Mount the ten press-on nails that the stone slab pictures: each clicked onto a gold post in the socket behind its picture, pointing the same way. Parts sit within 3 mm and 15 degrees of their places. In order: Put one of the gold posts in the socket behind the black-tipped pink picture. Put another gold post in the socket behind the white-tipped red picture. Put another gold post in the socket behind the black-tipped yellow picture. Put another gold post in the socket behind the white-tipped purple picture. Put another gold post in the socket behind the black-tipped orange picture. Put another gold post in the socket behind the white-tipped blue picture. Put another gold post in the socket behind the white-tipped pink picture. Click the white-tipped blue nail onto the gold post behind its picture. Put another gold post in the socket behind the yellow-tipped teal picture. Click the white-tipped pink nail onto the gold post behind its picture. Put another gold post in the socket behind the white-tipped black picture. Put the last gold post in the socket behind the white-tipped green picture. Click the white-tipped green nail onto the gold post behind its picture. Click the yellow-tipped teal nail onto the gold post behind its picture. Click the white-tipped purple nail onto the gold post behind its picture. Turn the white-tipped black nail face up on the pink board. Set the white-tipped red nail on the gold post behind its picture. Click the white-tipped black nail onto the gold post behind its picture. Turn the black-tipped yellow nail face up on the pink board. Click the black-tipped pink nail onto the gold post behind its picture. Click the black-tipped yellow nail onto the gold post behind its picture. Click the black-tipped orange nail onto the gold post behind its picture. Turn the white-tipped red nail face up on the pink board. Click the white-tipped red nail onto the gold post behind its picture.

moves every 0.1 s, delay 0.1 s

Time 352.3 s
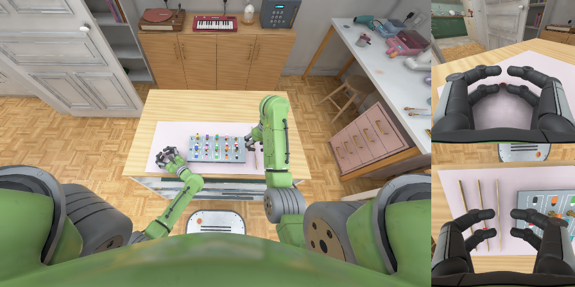C561 R548661331500600492400500503023t519480631i518519630m482520631r482481630e548620262 L430680333428517567568500573008t518513630i518490630m482486631r482514631e442636231

Li500499500m500502498r500498498
Lt500501500i500496500m500500499r500500499
Lt500502501i500495501m500498500r500502500
Lm500498500r500502500
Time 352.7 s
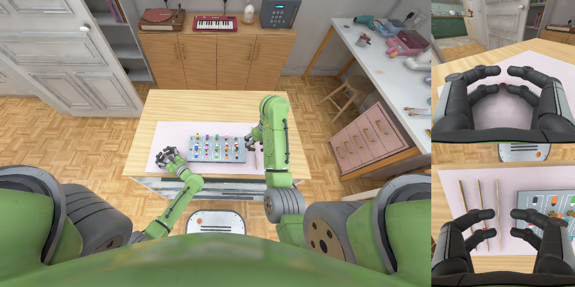C561 R548661331500600492400500503023t519480631i518519630m482520631r482481630e548620262 L430680333428517567568500573011t518514630i518487630m482486630r482514631e442636231

hold
Lt500501500
hold
hold
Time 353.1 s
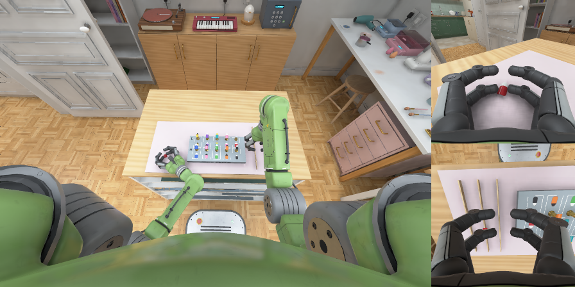C561 R548661331500600492400500503023t519480631i518519630m482520631r482481630e548620262 L430680333428517567568500573015t518515630i518485630m482484631r482516631e442636231

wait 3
Lt500503500i500497500m500497500r500502500
Lt500507500i500492500m500493500r500507500
Li500493500
hold
hold
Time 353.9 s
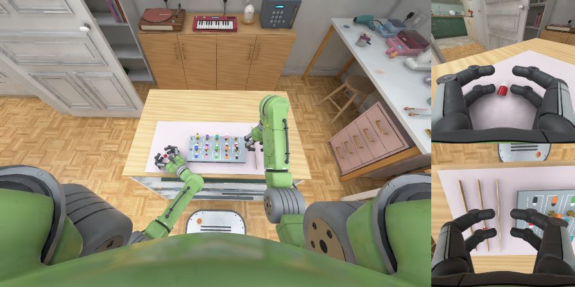C561 R548661331500600492400500503023t519480631i518519630m482520631r482481630e548620262 L430680333428517567568500573028t518522630i518478631m482478631r482522631e442636231

hold
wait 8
L500494499
L499489499499500498500
L496485502492500491500
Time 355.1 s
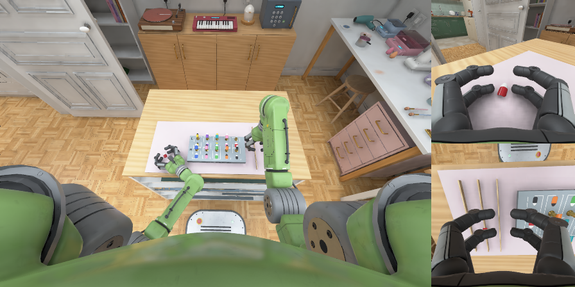C561 R548661331500600492400500503023t519480631i518519630m482520631r482481630e548620262 L430679333428517567568500573029t518523630i518478631m482478631r482523631e442636230

L491483506483499482500
L487478510475499473500
L486473512471500468500
L488473513473501469500
